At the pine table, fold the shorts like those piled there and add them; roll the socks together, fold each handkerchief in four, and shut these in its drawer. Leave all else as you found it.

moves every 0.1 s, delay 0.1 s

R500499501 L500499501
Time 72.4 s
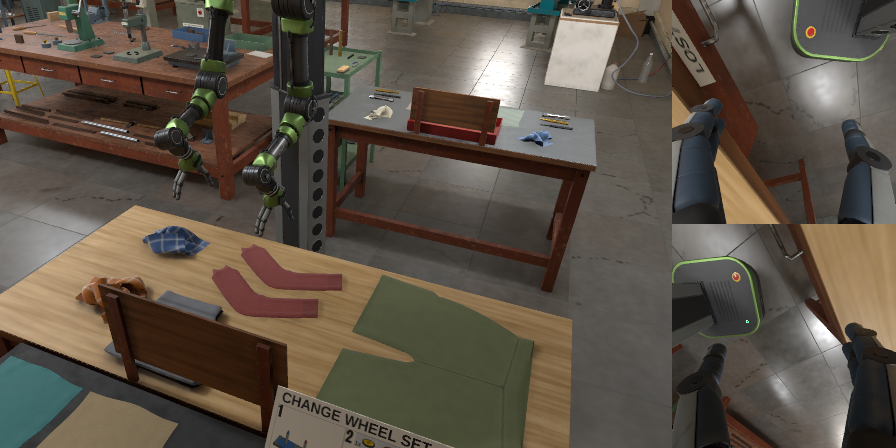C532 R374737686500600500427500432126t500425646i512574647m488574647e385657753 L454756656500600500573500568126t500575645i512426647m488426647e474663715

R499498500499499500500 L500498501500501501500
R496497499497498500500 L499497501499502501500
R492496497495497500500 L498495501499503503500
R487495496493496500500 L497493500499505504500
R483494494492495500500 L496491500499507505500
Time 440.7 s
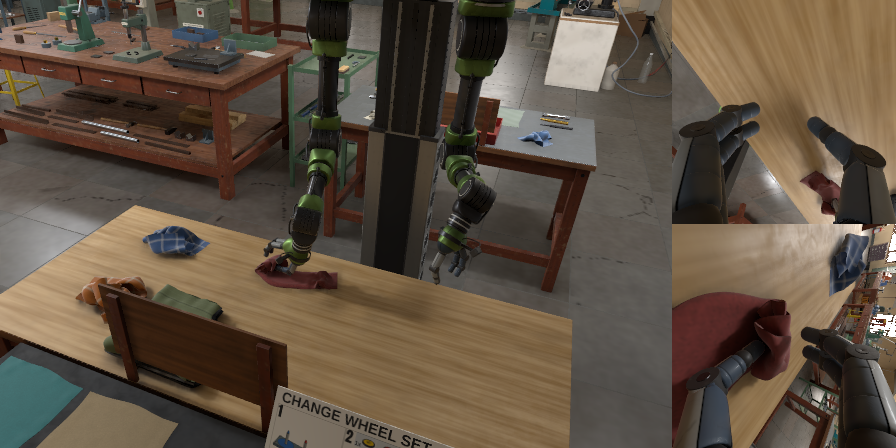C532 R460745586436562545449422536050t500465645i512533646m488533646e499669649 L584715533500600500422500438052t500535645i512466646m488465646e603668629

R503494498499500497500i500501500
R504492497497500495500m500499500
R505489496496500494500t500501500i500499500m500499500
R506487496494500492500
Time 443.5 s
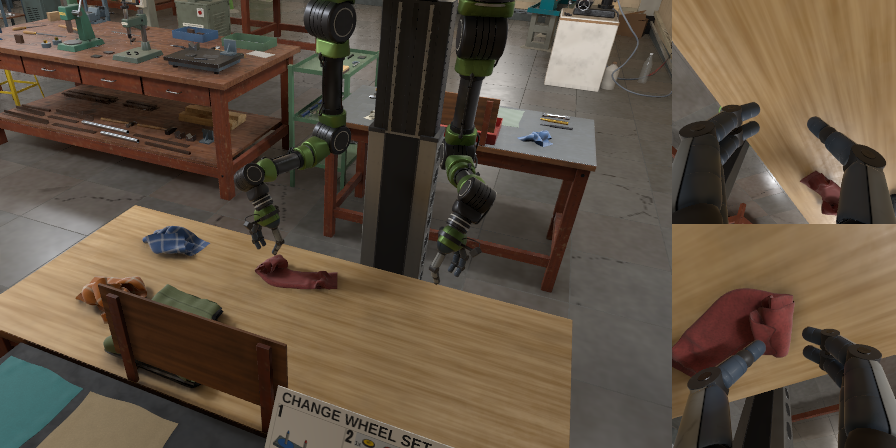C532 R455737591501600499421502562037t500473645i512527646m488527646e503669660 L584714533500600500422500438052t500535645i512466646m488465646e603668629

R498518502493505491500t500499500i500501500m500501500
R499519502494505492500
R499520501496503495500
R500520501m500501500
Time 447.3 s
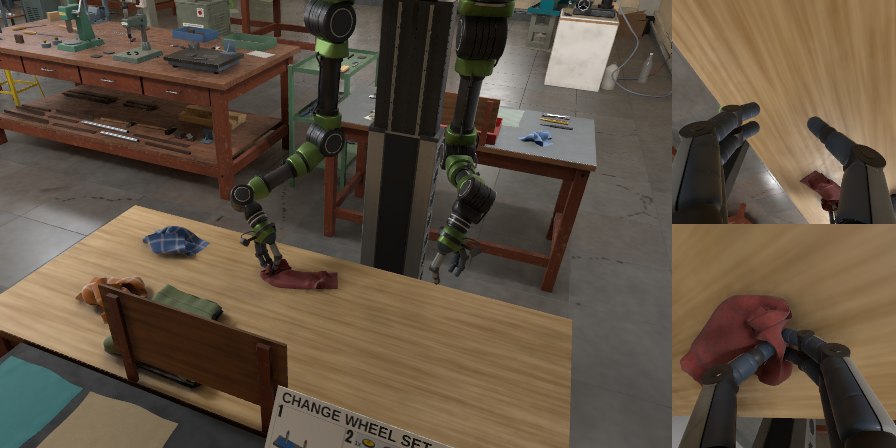C532 R457752588519597483427525564004t500483645i512505647m488504646e498669656 L584714533500600500422500438052t500535645i512466646m488465646e603668629

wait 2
R500499501501500501500
R501498500502500502500
R502497500504499504500
R502495500505499506500
R502493500506499508500
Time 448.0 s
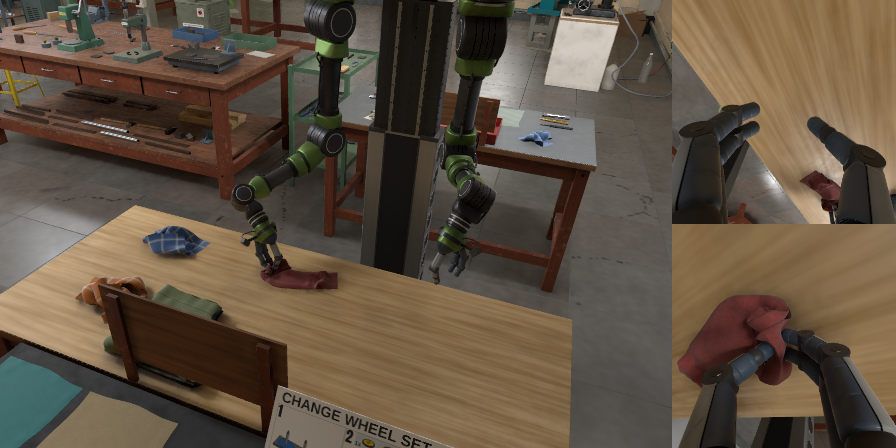C532 R457751588515598487426520564004t500484645i512505647m488504646e499669656 L584714533500600500422500438052t500535645i512466646m488465646e603668629

R503492499507498509500
R503492498509498511500
R503491498510497512500
R504491498510497513500
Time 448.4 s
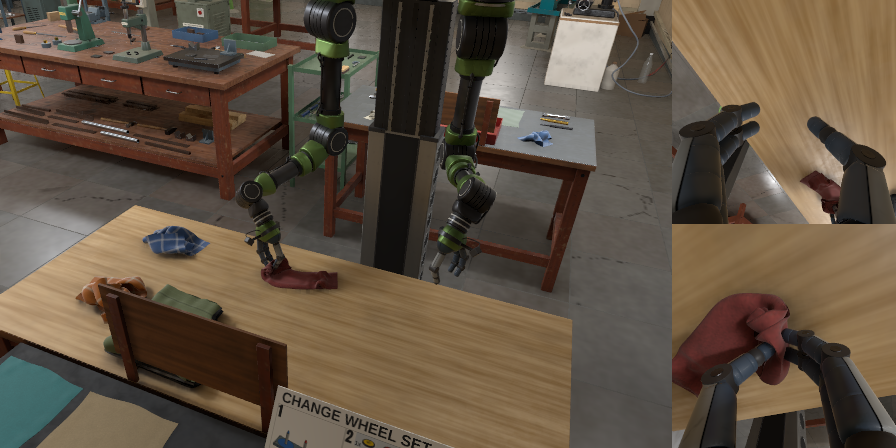C532 R458749588503600498423504563004t500484645i512505647m488504647e501669658 L584714533500600500422500438052t500535645i512466646m488465646e603668629

R505492498509496514500
R506492497509495514500
R506493497509495514500
R506494496509495513500
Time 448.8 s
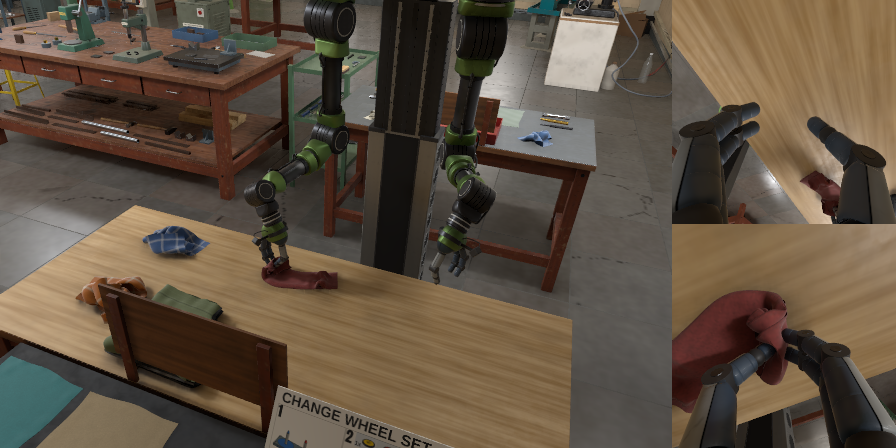C532 R459746587486599509421484559003t500484645i512505647m488505647e502669660 L584714533500600500422500438052t500535645i512466646m488465646e603668629

R507495496509494513500t500529485
R507496496509494513500
R507498497508494514500
R506499497508495514500
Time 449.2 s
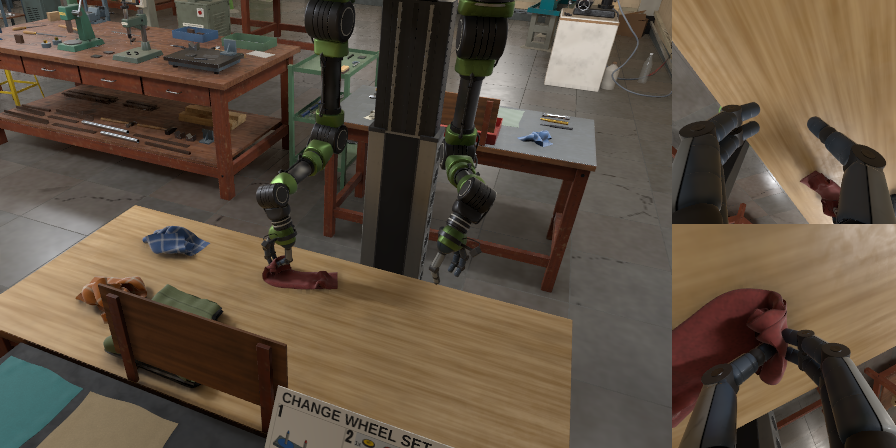C532 R461745586470594518421465550003t500485645i512505647m488505647e501669660 L584714533500600500422500438052t500535645i512466646m488465646e603668629

R506500497508494514500
R506501497507494514500
R507501497507494514500
R507501498507494514500
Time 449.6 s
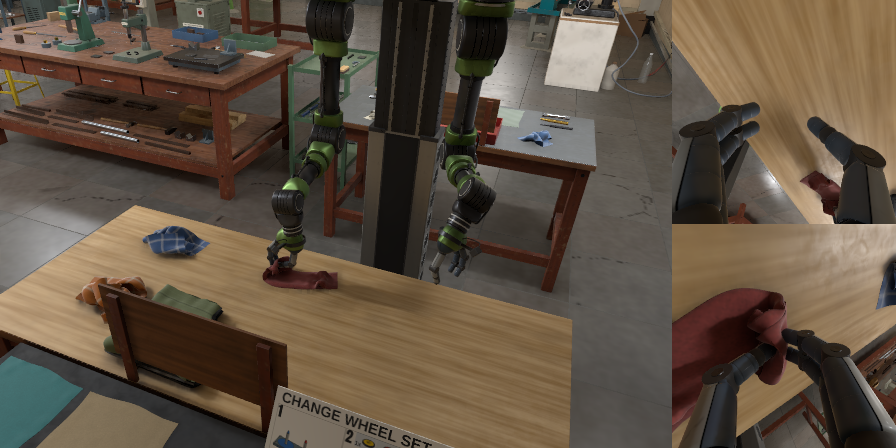C532 R463745584453585524425447541003t500485644i512505647m488505647e500669659 L584714533500600500422500438052t500535645i512466646m488465646e603668629

R507501497507494515500
R507502497507494515500
R508502496507494514500
R508502496506494513500
